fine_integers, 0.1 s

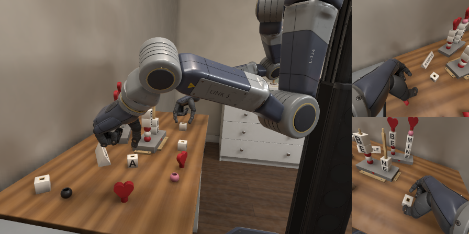R 397 -175 44, 0 40 -92, 100 1 0, 27, tips 15 18 124, 15 76 125, 7 43 74, -10 40 66, -21 39 60. L 469 283 122, 0 -41 -91, -100 -1 0, 23, tips 15 -21 124, 15 -73 125, 6 -44 74, -10 -40 66, -21 -39 60. Base. Camera 262 718 321, 18 -94 -28, -98 -19 2
39694,-17481,4411,-19901,-20016,-4190,2723,1496,1759,12393,1510,7617,12538,656,4348,7421,-978,4001,6584,-2088,3932,5954,46854,28311,12178,19964,-19860,4238,2251,1486,-2064,12405,1513,-7267,12530,650,-4362,7405,-997,-4007,6601,-2091,-3868,5961,0,0,0

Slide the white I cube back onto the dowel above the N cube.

39669,-17459,2875,-19871,-20132,-4029,2739,1503,1755,12394,1511,7656,12533,657,4339,7385,-986,3992,6549,-2134,3932,5891,46865,28311,12179,19964,-19860,4238,2234,1500,-2061,12462,1505,-7310,12539,647,-4363,7415,-1005,-4059,6552,-2131,-3866,5980,7,-8,-1
